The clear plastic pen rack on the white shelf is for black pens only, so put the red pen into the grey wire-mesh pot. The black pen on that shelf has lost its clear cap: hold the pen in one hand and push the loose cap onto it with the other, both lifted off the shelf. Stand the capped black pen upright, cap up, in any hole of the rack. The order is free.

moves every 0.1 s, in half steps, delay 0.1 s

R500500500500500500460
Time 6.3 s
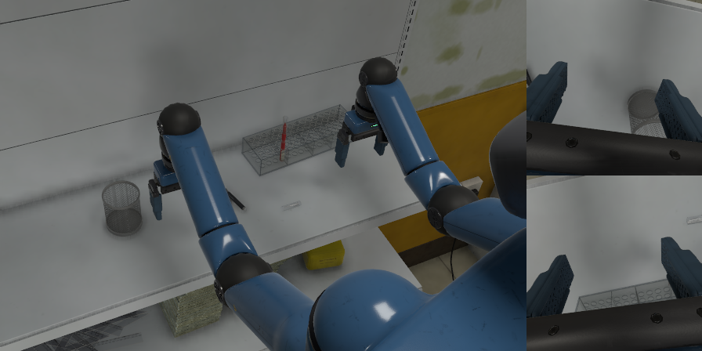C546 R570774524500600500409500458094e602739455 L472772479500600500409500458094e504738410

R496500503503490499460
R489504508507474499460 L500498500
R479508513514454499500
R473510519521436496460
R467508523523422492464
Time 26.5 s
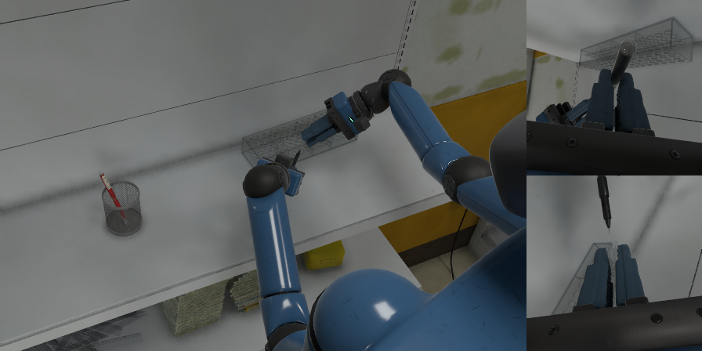C546 R538770533422561486438422508010e609729465 L529774512529560575408495540009e526762392

R501498498
R501498498
hold
L500500500
hold
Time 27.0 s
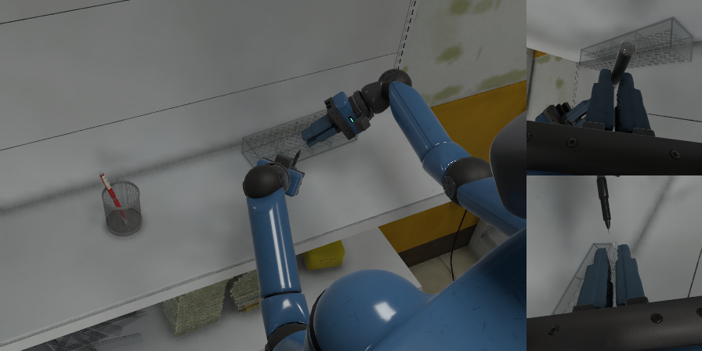C546 R539769533422561486438422508010e609729465 L529774512529560575408495540009e526762392

hold
R498500487
R495504476
R491506475
R492504477
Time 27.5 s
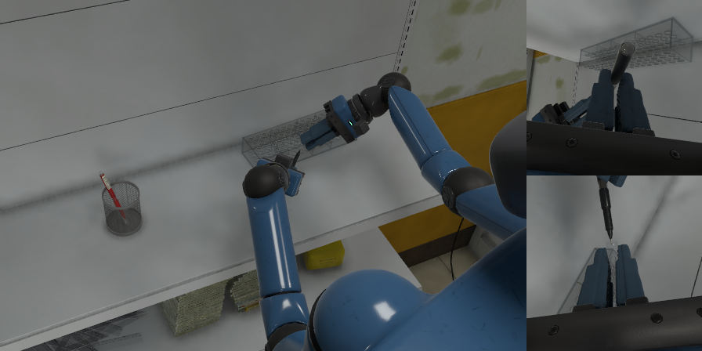C546 R538770530422561486438422508010e609733462 L529774512529560575408495540009e526762392

R490506481
R488508484
R490506485
R494502483
R498500487
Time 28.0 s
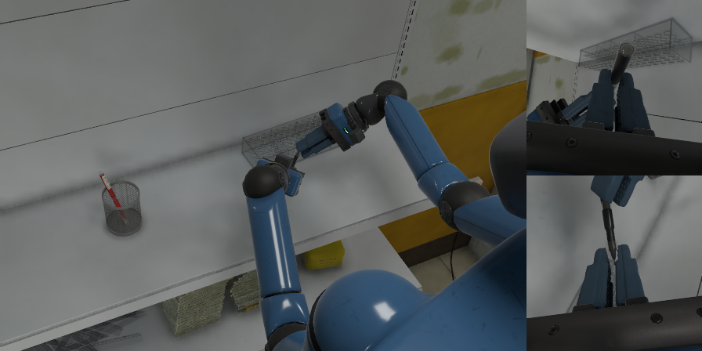C546 R535772525422561486438422508010e608739458 L529774512529560575408495539009e526762392

hold
hold
hold
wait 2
R499498502
R501498503
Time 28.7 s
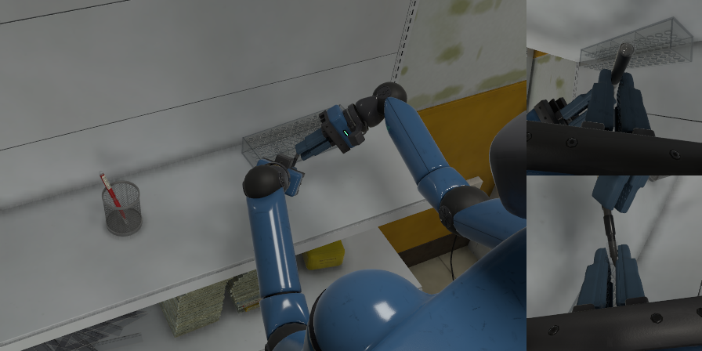C546 R535772524422561486438422508010e608741457 L529774512529560575408495540009e526762392

hold
hold
hold
R494504485
R488506473
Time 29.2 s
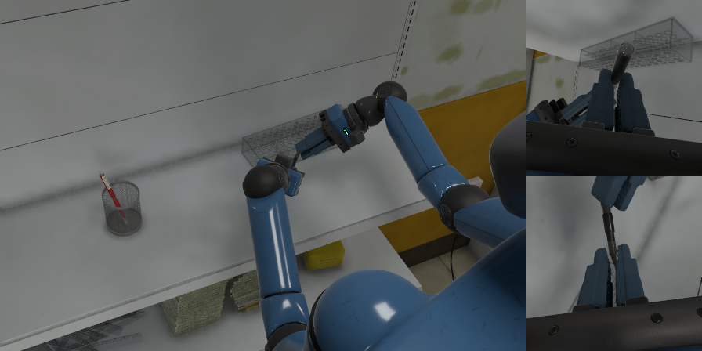C546 R535772524422561486438422508010e608740457 L529774512529560575408495540009e526762392

R485506469
R484506466
R484508468
R484508471
hold
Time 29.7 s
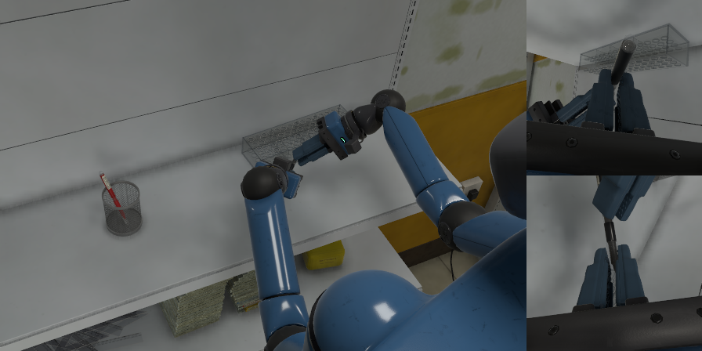C546 R533772520422561490438422507010e608746452 L528775510528562573408495540009e526763392

hold
hold
R492504486
R497502498
R501500507
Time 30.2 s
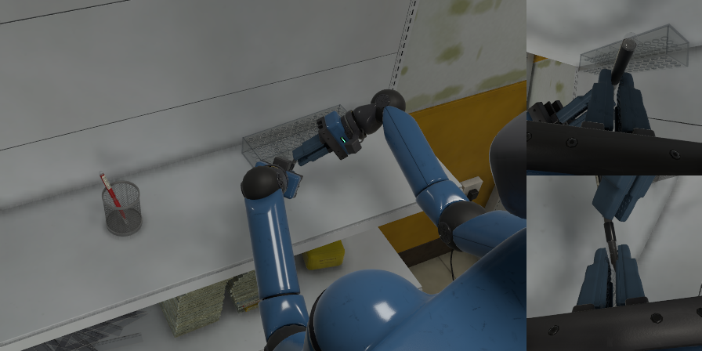C546 R533772520422561489438422507010e608746452 L528775510528562573408495540009e526763392

R504500514 L508492511505500498500
R504500509
hold
hold
hold
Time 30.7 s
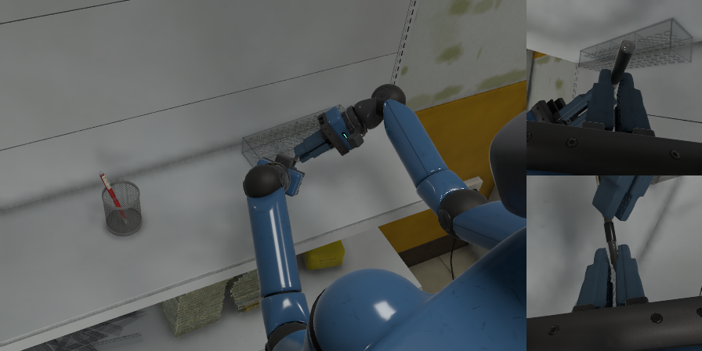C546 R534772522422561486438422507010e608742456 L529774512528560575408494539009e526762392

L501498498500500500525
R500500500500500500500 L500498496
L496488486
L486478476501502503540
R500498500 L467470482498512520540
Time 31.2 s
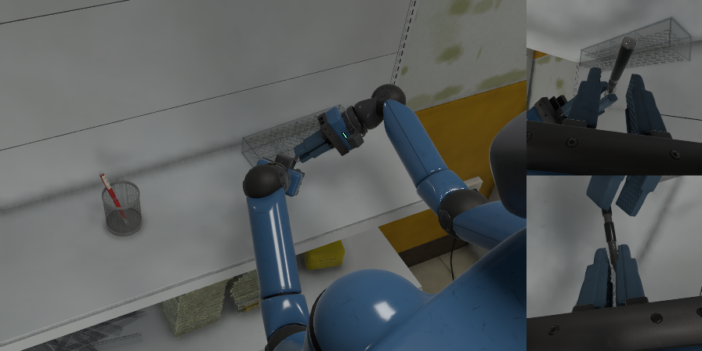C546 R534772522422561486438422507010e608742456 L528772510528560575408494540036e526762392

R498496499503500499500 L448468499495524538537
R493492508515496502500 L434474528490536554500
R485486519533492502500 L430484548488546562500
R474476531555488501500 L433488554488548559500
R465468538572484499500 L439488548487544552500
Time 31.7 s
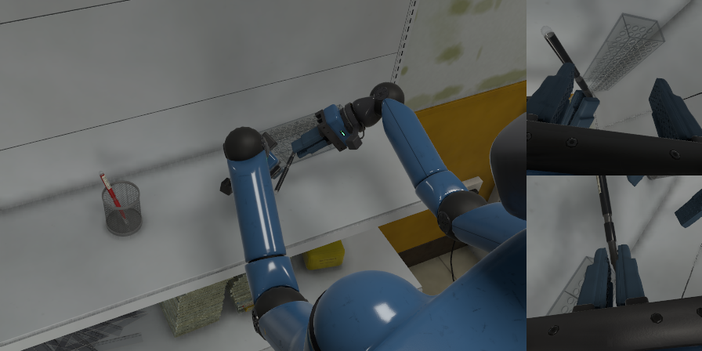C546 R532770525422562494439421490010e607742455 L513766515520576562435462566081e520752404

R462462540581480495500 L454488534488534539500
R461458542585478488500 L470490520493524526500
R462456543585480483500 L487494507498512512500
R462460543583482478500
R466476541576484474500 L500500500
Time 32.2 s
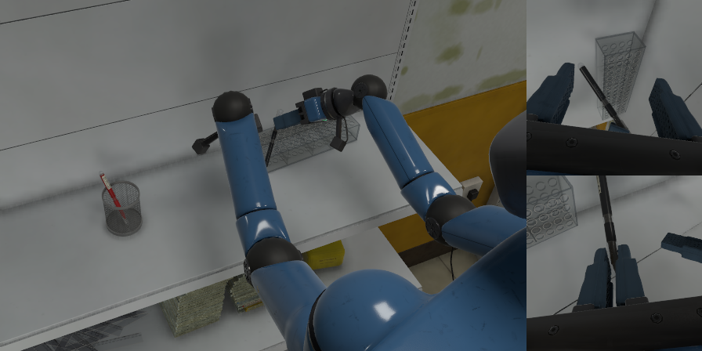C546 R521760537426561527441461429010e601742452 L503764522512585552464455582081e516735417

R471496536564486476500 L502500501500500500500
R483520523538492485500
R496532507515498494500
R503526499
R501508498
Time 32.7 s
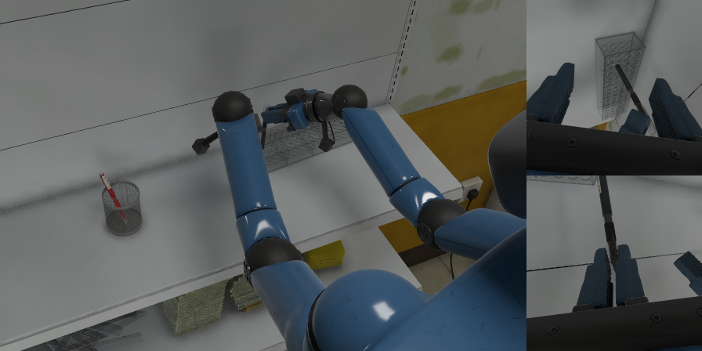C546 R516762543431558545446500416010e597743450 L503764522512585552464455582081e516735417

hold
hold
L498500499
hold
L499500502
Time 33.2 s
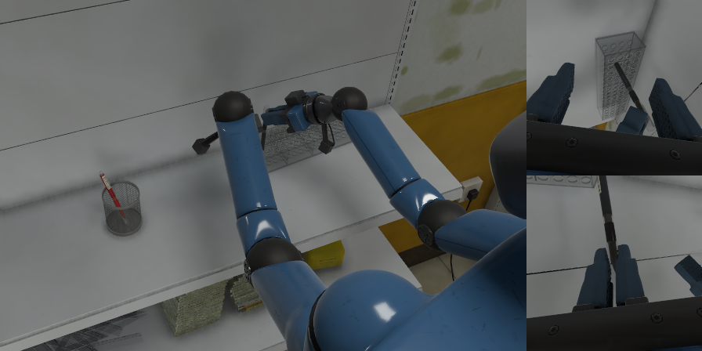C546 R516762543431557545445500416010e597743449 L503764522512585552464455582081e516735417

L499500502
hold
hold
hold
R501506498499500497500
R503514499497500496500
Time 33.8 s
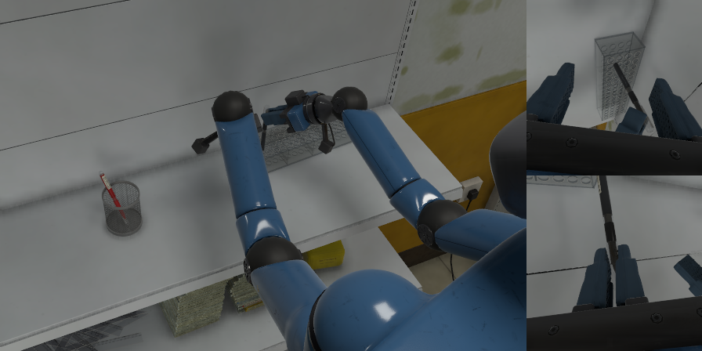C546 R516763543432558545445500416010e597743449 L503764522512585552464455582081e516735417

R503522499497500496500
R500530500
R500538500
R501544498
R501540498
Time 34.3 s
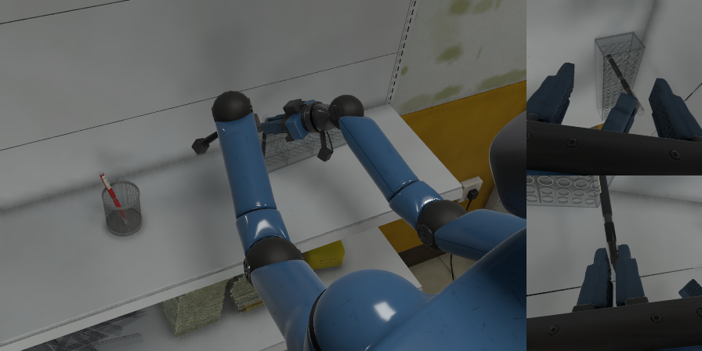C546 R516771543433560544445500416010e597743449 L503764522512585552464455582081e516735417

R500532500
R500518500
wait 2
R501498498
hold
R500498500500500500525
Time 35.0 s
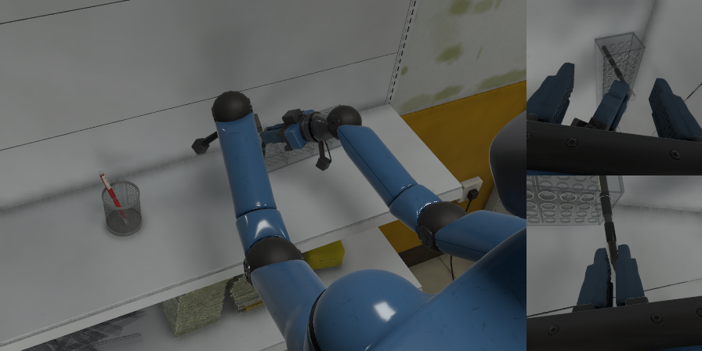C546 R516777543433560544445500416010e597744449 L503764522512585552464455582081e516735417

hold
R505494496
R512484491
R523470483
R533456477
R540450474
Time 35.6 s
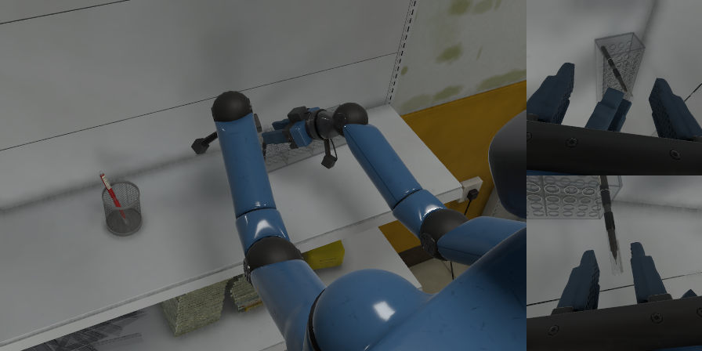C546 R520772541433560544445500416035e599747447 L503764522512585552464455582081e516735417

R538450473
R533458477
R522470485
R512482491
R505492496
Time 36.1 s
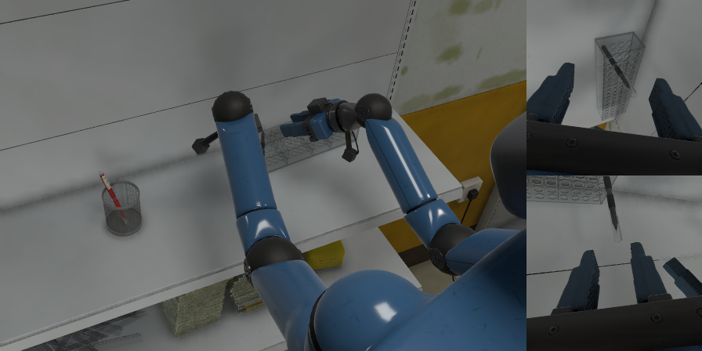C546 R528761535433559544445500416035e603753443 L503764522512585552464455582081e516735417

hold
hold
hold
hold
hold
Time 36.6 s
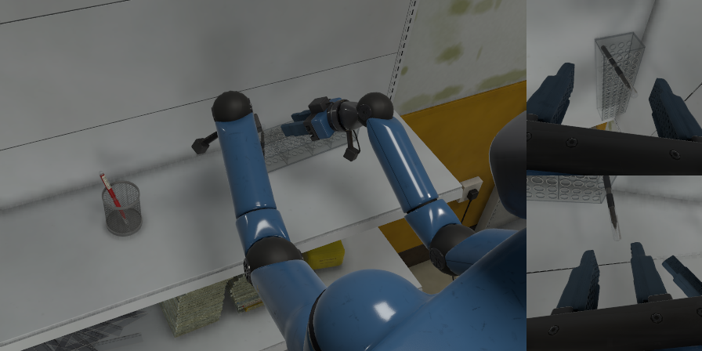C546 R529760535433560544445500416035e604753443 L503764522512585552464455582081e516735417

hold
hold
hold
hold
hold
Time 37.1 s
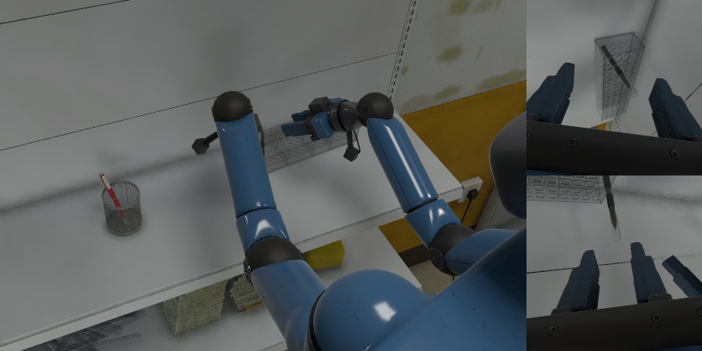C546 R529760535433560544445500416035e604753443 L503764522512585552464455582081e516735417

done
